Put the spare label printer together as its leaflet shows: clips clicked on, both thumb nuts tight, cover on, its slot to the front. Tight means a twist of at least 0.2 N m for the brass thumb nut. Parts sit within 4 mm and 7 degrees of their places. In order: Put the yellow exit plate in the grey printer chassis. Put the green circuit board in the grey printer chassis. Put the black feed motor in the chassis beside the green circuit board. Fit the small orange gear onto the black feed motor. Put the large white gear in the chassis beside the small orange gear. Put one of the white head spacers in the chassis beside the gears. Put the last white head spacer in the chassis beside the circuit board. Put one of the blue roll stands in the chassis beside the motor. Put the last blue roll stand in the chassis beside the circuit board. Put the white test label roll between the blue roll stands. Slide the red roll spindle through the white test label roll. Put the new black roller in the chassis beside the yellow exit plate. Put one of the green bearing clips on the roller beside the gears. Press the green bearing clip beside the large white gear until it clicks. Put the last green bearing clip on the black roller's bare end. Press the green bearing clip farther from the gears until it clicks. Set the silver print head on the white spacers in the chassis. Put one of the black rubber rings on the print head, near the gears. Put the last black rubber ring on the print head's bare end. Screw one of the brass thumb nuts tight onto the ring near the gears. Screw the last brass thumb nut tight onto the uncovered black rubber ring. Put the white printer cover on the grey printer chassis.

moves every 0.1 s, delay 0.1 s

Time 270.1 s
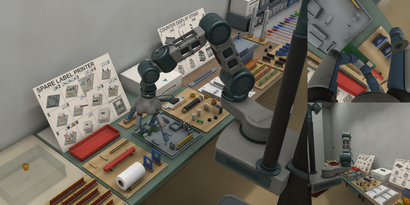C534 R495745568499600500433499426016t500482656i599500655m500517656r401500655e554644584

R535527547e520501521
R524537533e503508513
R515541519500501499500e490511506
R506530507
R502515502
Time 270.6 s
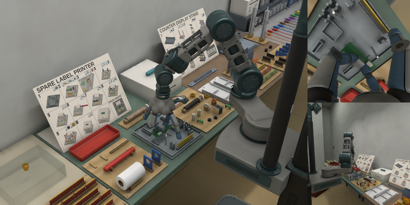C534 R509761585500600499432500427016t500482656i597500655m500517656r402500656e560645593

R500504500
R500501500
hold
hold
Rt500512495i507500496r494500497
Ri509500495r491500495
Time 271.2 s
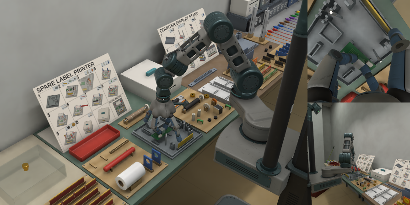C534 R509763586500600499432500427016t500482656i597500655m500517656r402500656e558646593

Ri509500495r491500495
Ri509500495r491500495
Ri509500494r491500494
Ri509500494
Ri508500494r496500497
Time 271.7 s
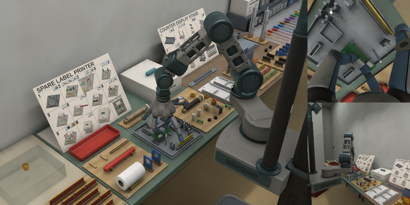C534 R509763586500600500432500427016t500482657i610500648m500517656r390500649e558646593

Ri508500494r494500495
hold
hold
R500501500
R501503500
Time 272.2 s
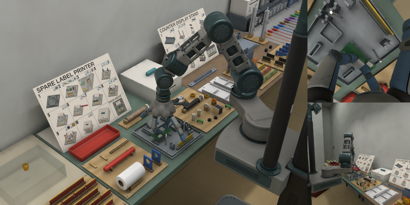C534 R509763586500600499432500427016t500482657i620500641m500517656r382500643e558646593

R501504500
R500504500501501500500
R500504500
R500505500
R500505500
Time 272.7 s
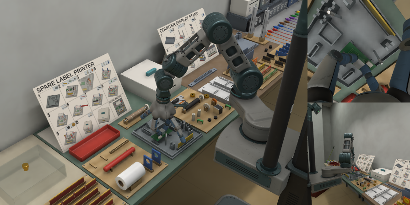C534 R509765586500600500431500427016t500482657i621500640m500517656r382500642e557647593

R500505500
R500504500
R500505500
R500505500
R500505500
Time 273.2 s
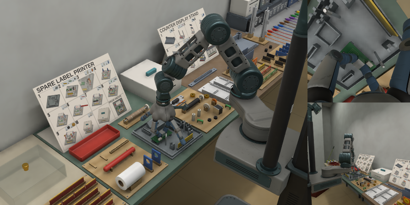C534 R509768586500600500431500427016t500482657i621500640m500517656r382500642e555649592

R500504500
R500504500
R500504500
hold
R500500500
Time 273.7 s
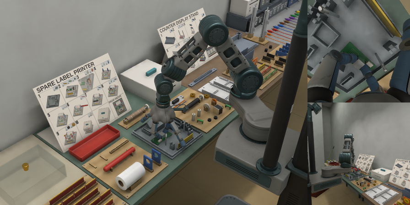C534 R509770585500600500431500427016t500482657i621500640m500517656r382500642e554649592

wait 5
Rt500507497i503500497m500489494r496500496
Rt500501500i501500500m500499500r499500500
Rt500498500i499500501m500502500r501500501
Rt500496500m500504500
Rt500496500
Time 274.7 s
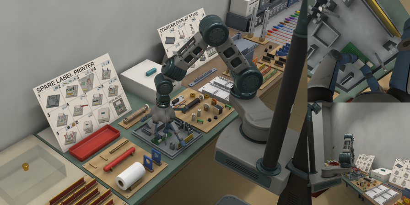C534 R509770585500600500431500427020t500480657i621500640m500520657r381500642e554649592

Rt500497500
Rt500498500i502500498m500502500r497500498
Rt500498500i503500498m500502500r496500497
R500495501m500502501r496500497
R501485501500501500500i502500499m500502501r497500497
R507473504500506500500
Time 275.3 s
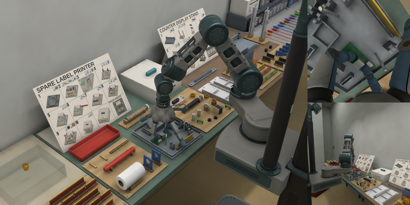C534 R509770586500600500431500427029t500476657i623500639m500524657r378500640e555649592

R520462511500515500500
R534462521501525499500
R547474528501532499500
R554487532501537498500
R557495534502541498500
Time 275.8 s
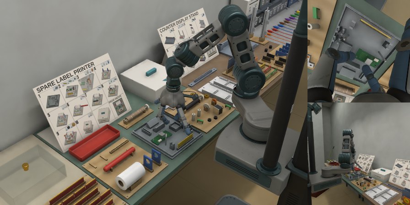C534 R522754593500600501411501454030t500475657i624500638m500525658r376500638e575640597

R558499535502543498500
R557501534503543499500e548497507
R557500535503543499500
R558500534503541499500
R556500534503538499500
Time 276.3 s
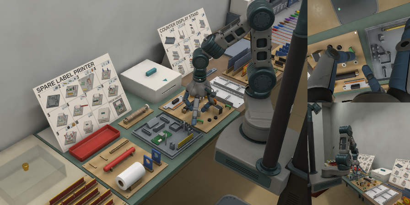C534 R552752612503600504404502529030t500475657i624500638m500525658r376500638e601637601

R555501534503533500500
R549503529502526500500
R534508519501516499500
R518509511501508499500
hold
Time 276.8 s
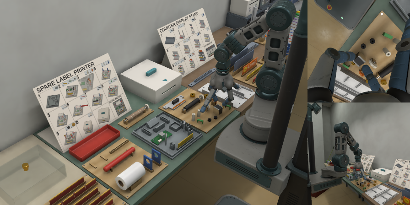C534 R578754627506600505433500574030t500475657i624500638m500525658r376500638e616636599

R502501501501501500500
hold
hold
R497500504t500492501m500508500
R494503509
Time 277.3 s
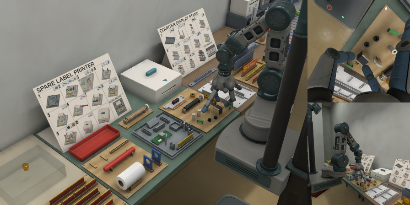C534 R580755628506600506436500576030t500475657i624500638m500525658r376500638e617636599

R491511513e482506513
R491519514m500503500e480511516
R495526510e479513516
R498528504
R499521501e487510509
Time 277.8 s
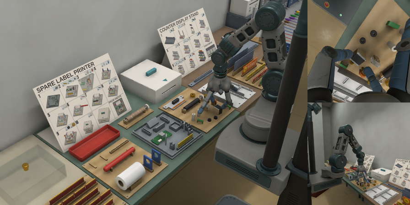C534 R577763634507600505436500576046t500468658i624500638m500533658r376500638e608640606

R499512500e493506505
R500504499500500500500e498502502
Re499500501
R500500500
hold
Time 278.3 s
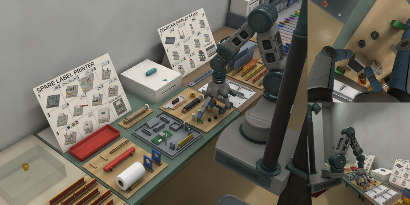C534 R576769634507600505435500576047t500467658i624500638m500533658r376500638e603643609

Rt500507500m500493500
Rt500513500m500487500
Rt500509500m500491500
Rt500506497i499500501m500492496r501500501
Rt500512493i496500503m500482490r504500503
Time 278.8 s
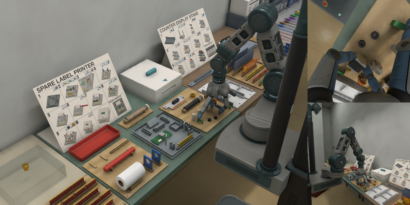C534 R576769634507600505435500576032t500475659i624500638m500526659r376500638e603643609

Rt500518489i493500506m500472483r507500506
R500499500t500518490i493500506m500472484r507500506
R500497500t500518491i493500505m500471484r507500505
R499492499i493500505r507500505
R495479497500499500500i493500505r507500505
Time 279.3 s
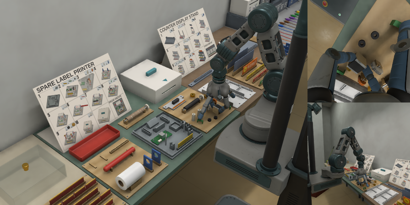C534 R576768634507600505435500576029t500477656i615500646m500525657r385500646e603643609

R489467493i493500505r507500505
R474464484500498500500i493500505r507500505
R459468476500497500500i493500504r506500504
R449478470500496499500i496500502r503500502
R446488467500496499500
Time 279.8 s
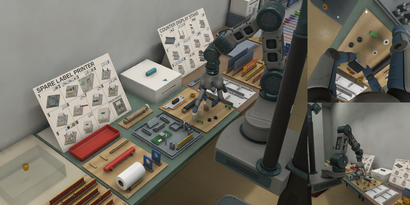C534 R563753626506600506433500574029t500477656i604500653m500525657r395500653e608638602

R444495466500496500500i497500501r499500499
R444499466500497500500i496500502
R445502466499497500500i496500502r501500500e457511495
R447505468499497501500i496500502m500471483r503500501
R458514474500497501500r504500502
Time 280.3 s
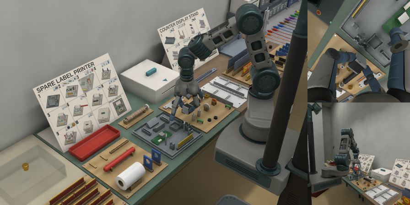C534 R534751608507600506428501570029t500477656i600500655m500525657r396500653e588641601

R469522482r505500502
R484520491r505500502
R495511497500499501500
hold
hold
